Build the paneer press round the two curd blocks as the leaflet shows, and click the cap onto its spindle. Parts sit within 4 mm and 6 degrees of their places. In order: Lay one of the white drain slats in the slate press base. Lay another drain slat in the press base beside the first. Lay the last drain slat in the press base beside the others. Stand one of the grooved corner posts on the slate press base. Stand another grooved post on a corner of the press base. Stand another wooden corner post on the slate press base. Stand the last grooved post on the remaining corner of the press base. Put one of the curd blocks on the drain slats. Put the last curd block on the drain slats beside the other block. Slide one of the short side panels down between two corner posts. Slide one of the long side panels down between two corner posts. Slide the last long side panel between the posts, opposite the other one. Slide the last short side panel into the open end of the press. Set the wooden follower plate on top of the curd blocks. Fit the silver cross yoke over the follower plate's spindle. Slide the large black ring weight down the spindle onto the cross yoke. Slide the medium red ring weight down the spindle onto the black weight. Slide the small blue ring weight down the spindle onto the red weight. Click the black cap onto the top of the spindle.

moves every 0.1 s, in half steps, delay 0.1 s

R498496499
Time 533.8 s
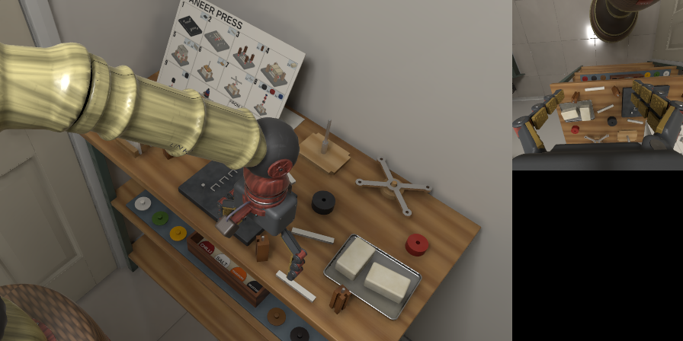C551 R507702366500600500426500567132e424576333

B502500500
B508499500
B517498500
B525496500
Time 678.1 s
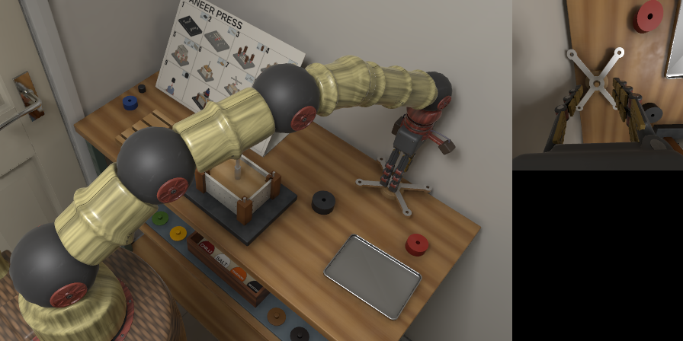C551 R595753452500600500436500423064e512641400

hold
R494494501
R493494502
hold
hold
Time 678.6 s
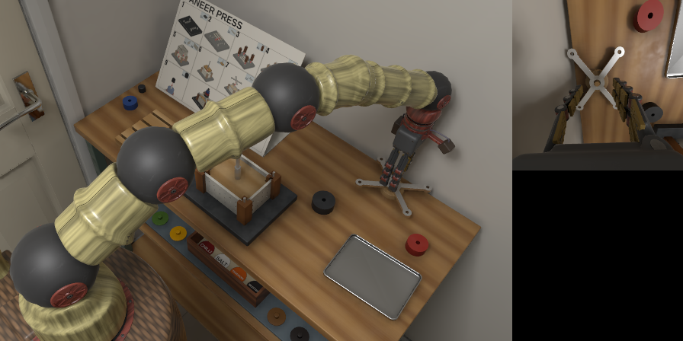C551 R594752452500600500436500423064e512641400

hold
R498510496
R496524495
R496532495
R497528498500500500471
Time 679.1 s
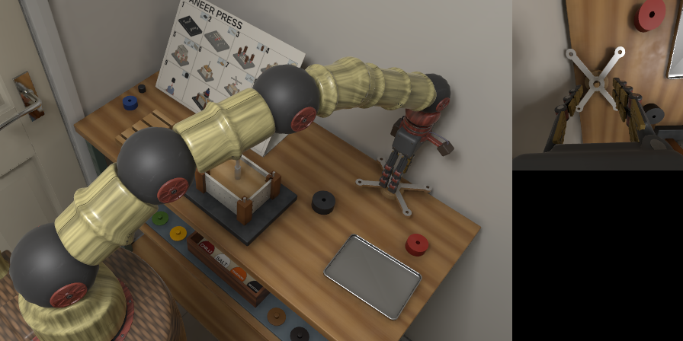C551 R594755452500600500436500423064e512642400

R497520498
R496512499
R497502500
hold
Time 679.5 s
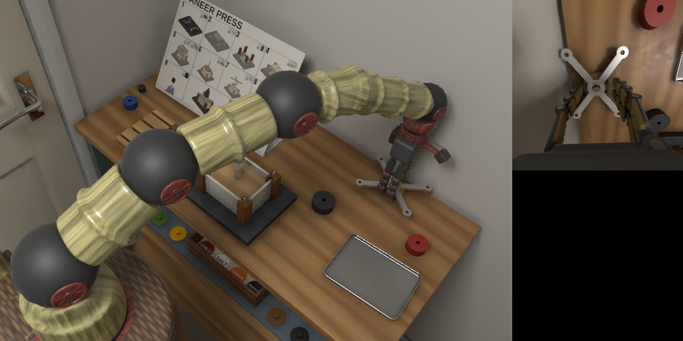C551 R594760451499600500436499423064e513645400

hold
R497496498
hold
hold
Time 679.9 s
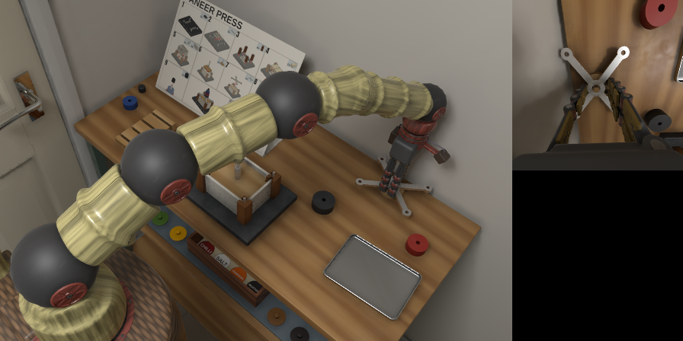C551 R594761451500600500436499423043e513646401

hold
R497484500
R497468500
R492450501500500500490
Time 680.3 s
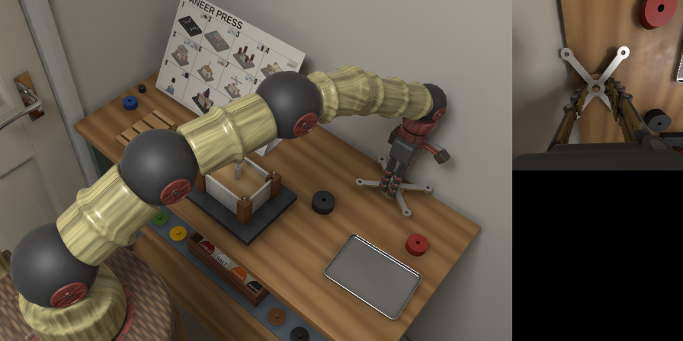C551 R594760451499600500436499423043e513645400

R481438499
R458430496
R438424494
R420422494
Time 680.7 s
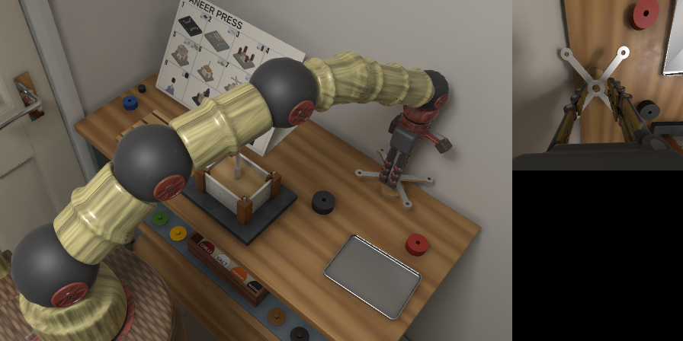C551 R591750451500600500436500423043e509636399

R412422495
R408426494
R406430493
R403434491499502502500
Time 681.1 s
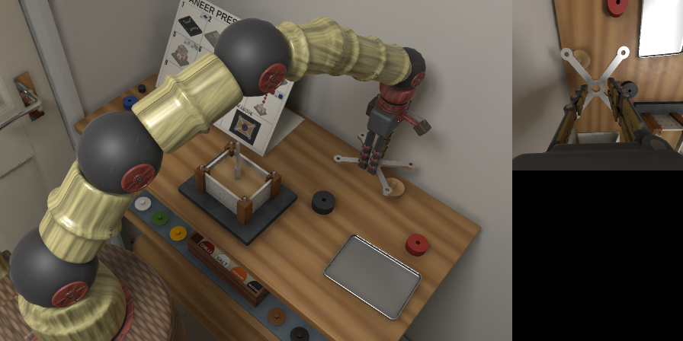C551 R574735450501600500436500423043e497616396

R402436492
R399442493
R397444492
R395448490
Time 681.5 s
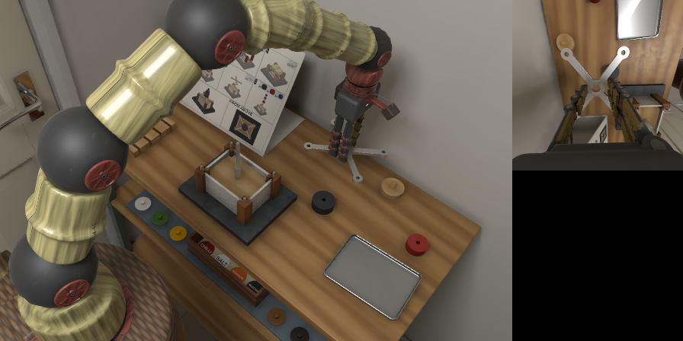C551 R555722449501600500435501424043e482601391

R394452492
R393456491
R391462490
R390466491
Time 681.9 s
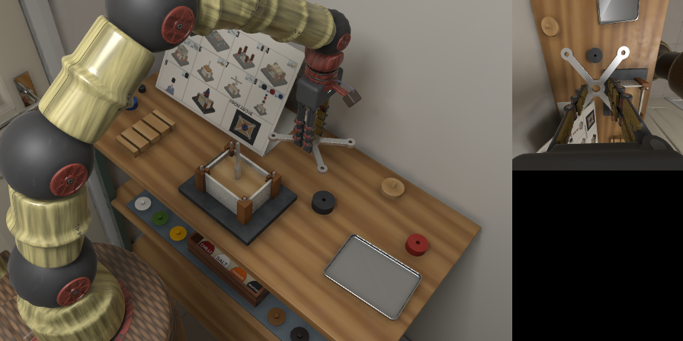C551 R533713447501600500435501424043e466590384

R388472490499502502500
R388480490
R391488490
R404500489
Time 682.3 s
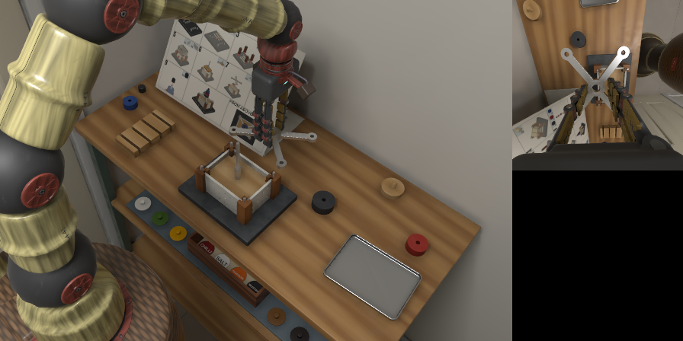C551 R511708446501600500435501424043e452583377

R423510490
R454518496
R480520497
R497512498
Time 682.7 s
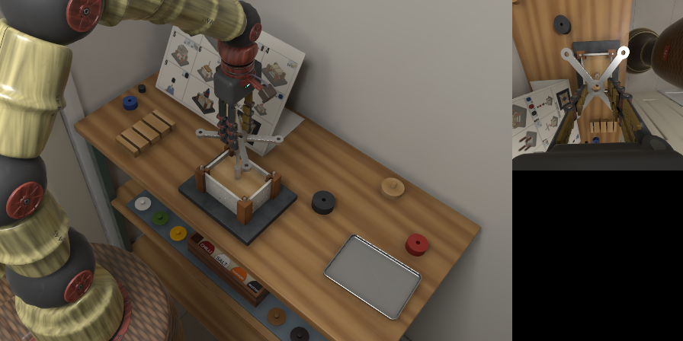C551 R494710445501600499435500424043e445581374

hold
hold
hold
hold
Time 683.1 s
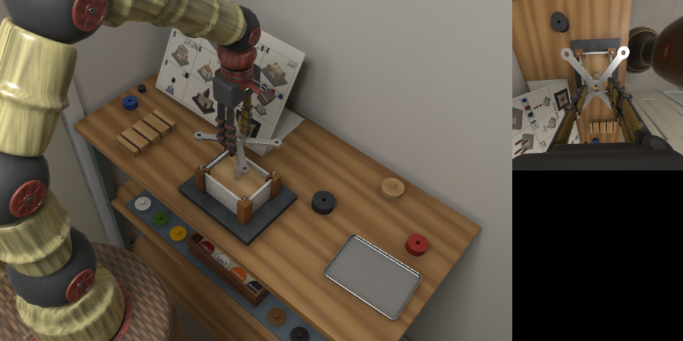C551 R494712445500600499435500424043e445581374

hold
R502498497
hold
hold
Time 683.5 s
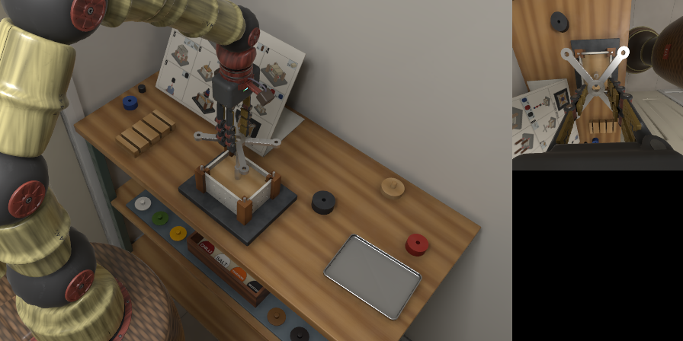C551 R494712445500600499435500424043e445581374

R501496496
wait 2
R501496498
R500496500500498500500
hold
